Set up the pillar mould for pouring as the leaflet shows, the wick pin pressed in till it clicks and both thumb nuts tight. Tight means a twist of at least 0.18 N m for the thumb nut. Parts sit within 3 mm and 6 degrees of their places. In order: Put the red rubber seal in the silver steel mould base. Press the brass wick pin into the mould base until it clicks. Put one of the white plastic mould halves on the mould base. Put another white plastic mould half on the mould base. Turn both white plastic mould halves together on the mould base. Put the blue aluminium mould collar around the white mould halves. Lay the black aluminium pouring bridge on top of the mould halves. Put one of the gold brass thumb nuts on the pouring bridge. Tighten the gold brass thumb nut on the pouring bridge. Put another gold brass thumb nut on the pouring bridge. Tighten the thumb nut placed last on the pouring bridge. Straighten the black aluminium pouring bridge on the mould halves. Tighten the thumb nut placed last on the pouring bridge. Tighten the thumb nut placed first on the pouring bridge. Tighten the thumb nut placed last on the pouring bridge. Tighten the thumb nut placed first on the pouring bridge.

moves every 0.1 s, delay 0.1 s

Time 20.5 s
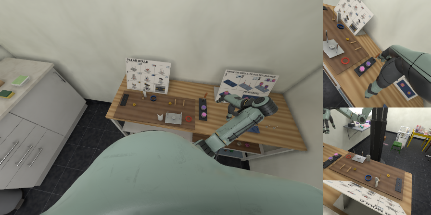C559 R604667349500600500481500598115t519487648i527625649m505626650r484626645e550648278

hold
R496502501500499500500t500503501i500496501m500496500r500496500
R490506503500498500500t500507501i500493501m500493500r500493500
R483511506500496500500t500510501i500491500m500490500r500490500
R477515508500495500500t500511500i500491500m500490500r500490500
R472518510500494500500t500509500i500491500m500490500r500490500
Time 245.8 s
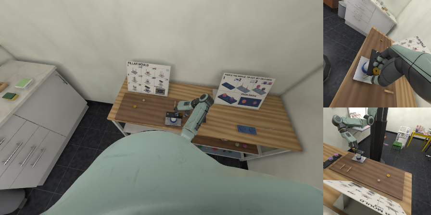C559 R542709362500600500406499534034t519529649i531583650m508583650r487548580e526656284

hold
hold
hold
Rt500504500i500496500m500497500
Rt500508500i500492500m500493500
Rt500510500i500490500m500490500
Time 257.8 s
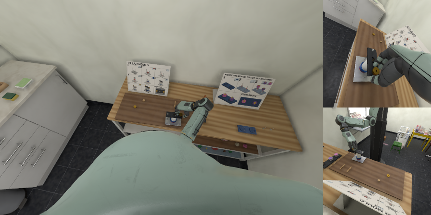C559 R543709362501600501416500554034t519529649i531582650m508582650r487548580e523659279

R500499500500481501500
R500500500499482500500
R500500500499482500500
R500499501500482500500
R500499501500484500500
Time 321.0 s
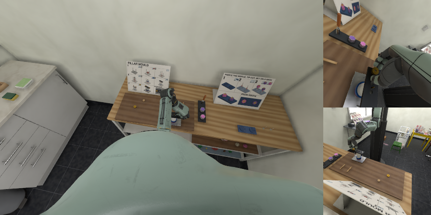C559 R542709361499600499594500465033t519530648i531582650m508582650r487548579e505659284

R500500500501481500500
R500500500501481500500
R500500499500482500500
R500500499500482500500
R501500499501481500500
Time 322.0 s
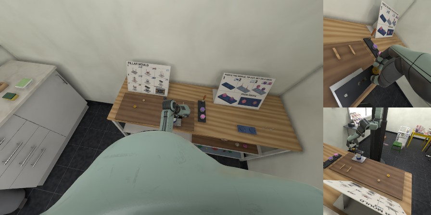C559 R543709361500600499593500536033t519530648i531582650m508582650r487548579e504665263

R500500500501482500500
R500500499501482500500
R500500499500482500500
R500500500500481500500
R501500500501481500500
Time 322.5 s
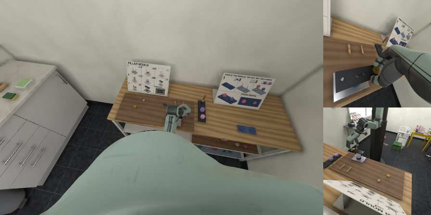C559 R543709361500600499575501567033t519530648i531582650m508582650r487548579e503666256

R501500500501482500500
R500500500500482500500
R500500500500481500500
R501500500500481501500
R501500500500482501500
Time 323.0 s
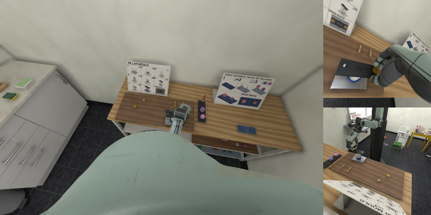C559 R543710361500600499546500589033t519530648i531582650m508582650r487548579e503666253

R501500500501482500500
R500500499501482500500
R500500499500481500500
R500500500500481500500
R500500500500482500500
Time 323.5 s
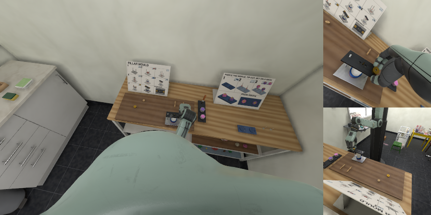C559 R543709361501600500511500599033t519530648i531582650m508582650r487548579e505666254

R500500500500482500500
R500500500499481501500
R500500500499481501500
R501500501500482500500
R501500501500482500500
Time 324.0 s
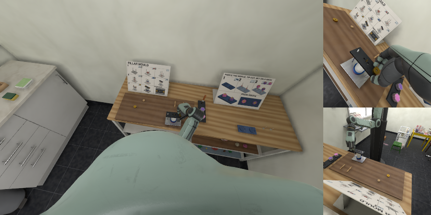C559 R543710361500600500475500597033t519530648i531582650m508582650r487548579e509665260

R500500500500482500500
R500500500500482500500
R500500500499481501500
R500499500499481501500
R501499500500482500500
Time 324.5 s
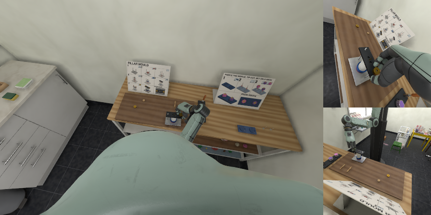C559 R543709362500600500443500582033t519530648i531582650m508582650r487548579e516663268

R501500500500482500500
R500500500500481500500
R500500500499481500500
R500500500499482500500
R500500501500482500500
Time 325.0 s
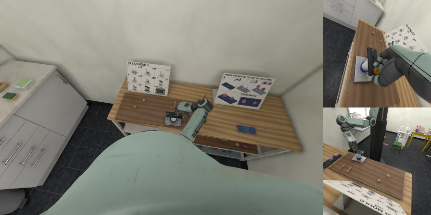C559 R543709361500600500417500556033t519530648i531582650m508582650r487548579e522660277

R500500501500481500500
R500499500499481500500
R499500500499482500500
R499500501500482501500
R500500501500482500500
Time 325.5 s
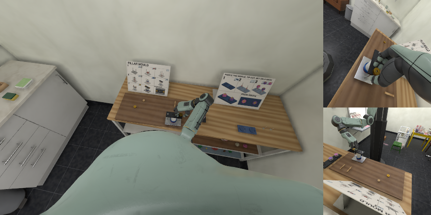C559 R542710362500600501403500524033t519530648i530582650m508582650r487548579e527655286

R500499501500484500500
R500499500500487500500
R500499500499491500500
R500500500499495500500
R500500500500498500500
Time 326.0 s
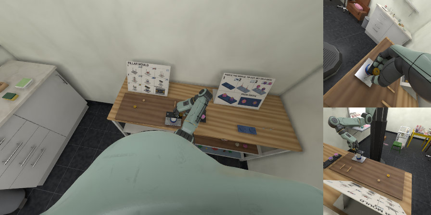C559 R542709362500600500400500499033t519530648i531582650m508582650r487548579e529651293

hold
hold
hold
Rt500503500i500496500m500497500
Rt500506500i500493500m500494500
Rt500509500i500490500m500491500
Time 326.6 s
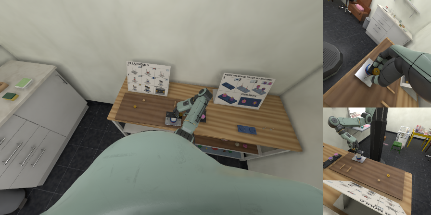C559 R542709362500600500400500498030t519531648i531580650m508580650r487548579e529651294

Rt500509500i500495500m500495500
Rt500499500m500499500
Rt501503499i500499499m500498499
Rt501507498i499497499m500496498r500500497
Rt501510497i499496498m500495497r500500496
Rm500495498
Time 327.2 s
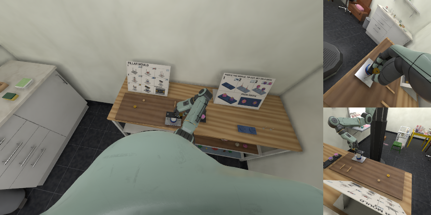C559 R542709362500600500400500498020t519536649i530574650m508576650r487548578e529651294

Rt501510498i500495499m500494499r500500497
R500499500500501500500t501506499i500496500m500495499r500500497
R500500500500504500500r500500497
R500500500500508500500t501507498r500501497
R500500499500513500500i499497499r500501497
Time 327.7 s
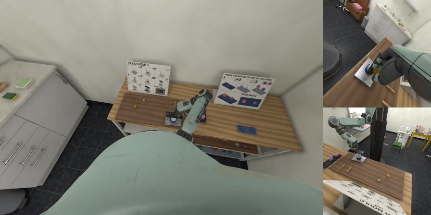C559 R542709362500600500400500502020t519536649i531573650m508576650r487548573e529651293

R501500499500516500500
R501500500500518500500r500501498
R500500500500519500500t501508498r500501498
R501499499500519500500t501509498i499495499m499494498r500501498
R501500499500519500500t501508498i499496499r500501498
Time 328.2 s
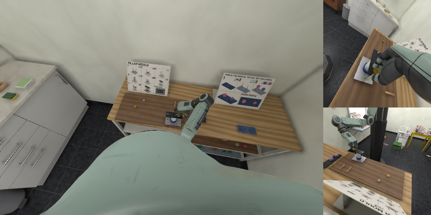C559 R542709362500600500406500534020t519536648i531574650m508576650r487550569e527655286

R500500499500520499500t501508498i499495498r500501499
R500499499500520499500t501509498i499494498m500493497
R501499499501519500500
R501500499501519500500
R501500499500519500500
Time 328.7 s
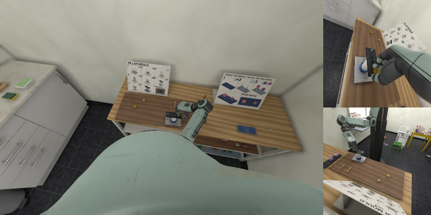C559 R543709361500600500425500566019t519537648i531574650m508576650r487551567e521660275

R501499499500519499500
R501500499500520499500
R501500499500520500500
R501499499500519500500
R501499499500519499500
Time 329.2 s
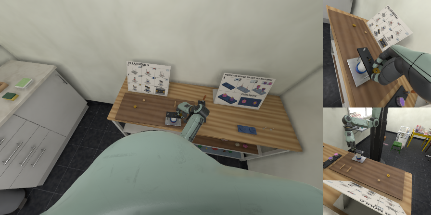C559 R543709362499600500454500589019t520537648i531574650m508576650r487551567e515663267

R501500499500519499500
R501500499500520499500
R501499499500520499500
R502500498500519500500
R502500498500519500500
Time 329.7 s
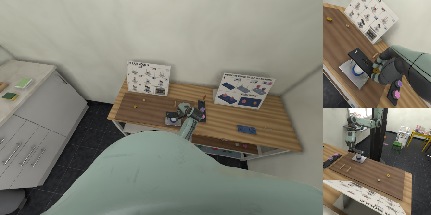C559 R543709362500600500490500599019t520537648i531575650m508576650r487551567e509665259

R501500498500519499500
R501500499500517499500
R501499498500514499500
R501499498500510499500
R501500499500506499500
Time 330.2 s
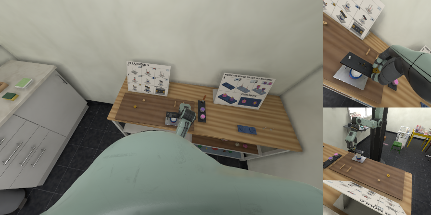C559 R543709361500600500520500598019t520537648i531575650m508576650r487551567e505666254

hold
Rt499508498
hold
hold
R501500498499503500500
R501500498499506500500
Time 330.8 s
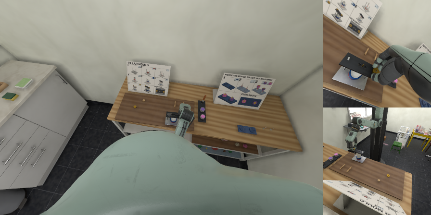C559 R543709362500600501525499597019t520537648i531575650m508576650r487551567e504666253

R501500498500510500500
R501500498500514500500
R501500498499516499500
R501500498499518499500
R501500498499519500500
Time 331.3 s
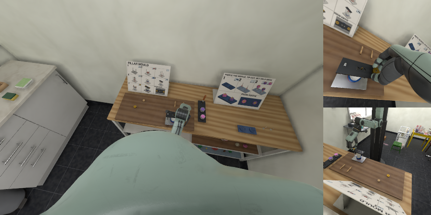C559 R543709361500600500547500588019t520537648i531575650m508576650r487551567e504666252

R500500498499519500500
R500500498499519499500
R500500498499520499500
R500500498499520500500
R500500498499519500500
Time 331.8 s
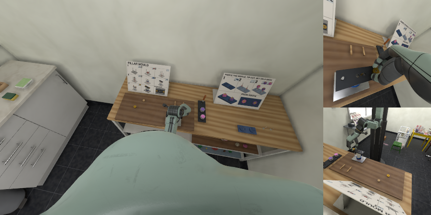C559 R543709361500600500576500565019t520537648i531575650m508576650r487551567e503666254

R501499497499519500500
R501500497499519500500t498508498
R500500498499519500500
R500499497499519500500
R500500497499519500500
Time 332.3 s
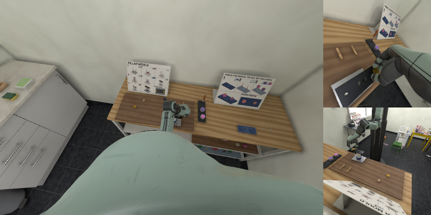C559 R543709361499600501594500534019t520537649i531575650m508576650r487551567e504665261

R500500498498519500500
R500500498498520500500
R500500498499520500500
R500500498499519500500
R499500497498519500500
